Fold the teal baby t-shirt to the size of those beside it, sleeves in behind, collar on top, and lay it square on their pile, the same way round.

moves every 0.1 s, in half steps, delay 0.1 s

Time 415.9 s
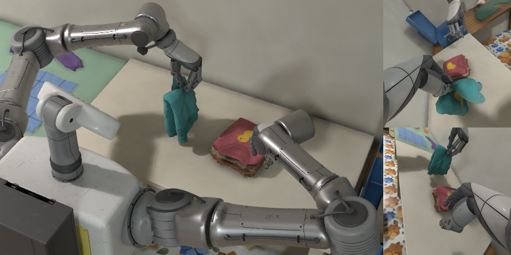C544 R555814549500600500467500594037t514524634i525577635m506578635r489578632e584750440 L504802609501600500403501525000t517458635i526445636m510443637r489449631e394772614

L499486477500470500500t505462480
L496486475500470500500t505462480
L496488472500470500500t505462480e496480499
L497490470500470500500t505462480
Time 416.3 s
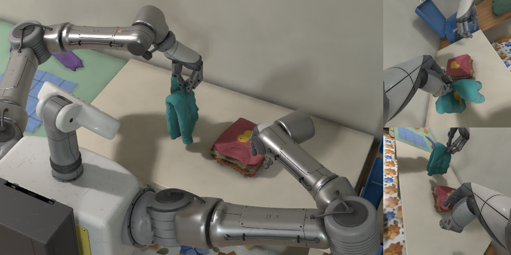C544 R555814549500600500467500594037t514524634i525577635m506578635r489578632e584750440 L504800604500600500400500503000t517458635i526445636m510443637r489449631e393769614

L496490472499470499500t505462480
L493490472500470500500t505462480
L495492470500470500500t505462480
L496494469500470500500t505462480
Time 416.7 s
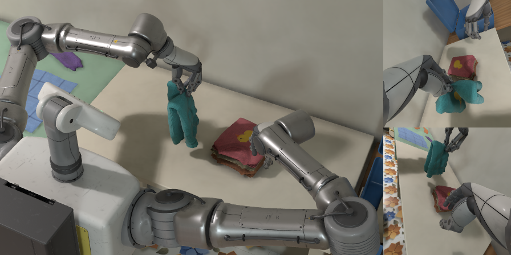C544 R555814549500600500467500594037t514524634i525577635m506578635r489578632e584750440 L503798597500600500402500479000t517458635i526445636m510442637r489449631e393766614

L496496472500472500500t505462480
L497496473500472500500t505462480
L497496473500472500500t505462480
L497496473500472500500t505462480
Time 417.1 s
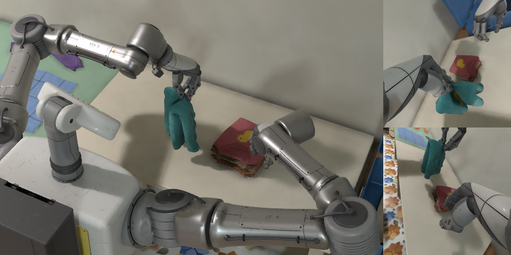C544 R555814549500600500467500594037t514524634i525577635m506578635r489578632e584750440 L503798592500600500409500459000t517458635i526445636m510442637r489449631e397764613

L496496475500474500500t505462480
L496496475500474500500t505462480
L498496476500474500500t505462480
L499496475500476500500t505462480
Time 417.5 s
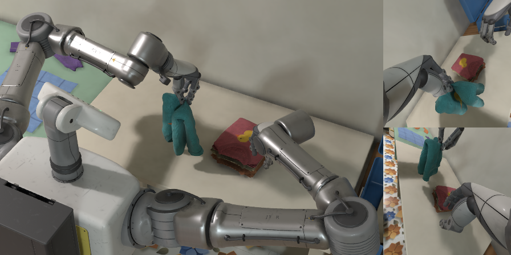C544 R555814549500600500467500594037t514524634i525577635m506578635r489578632e584750440 L503797588500600500417500444000t517458635i526445636m510442637r489449631e402762613

L499498477501478501500t505462480
L499498477501478501500t505462480
L498498479500478500500t505462480
L496498480500480500500t505462480
